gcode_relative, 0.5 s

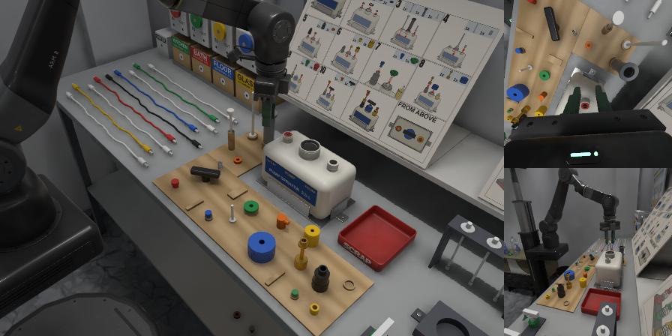R 601 -212 950, 0 0 -100, 89 46 0, 28. Base. Camera -49 -762 1510, 56 52 -65, 69 -73 1

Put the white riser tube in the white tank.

G91 G1 X0.0 Y108.4 Z-8.9 A-0.1 B0.0 C0.0 S32.5
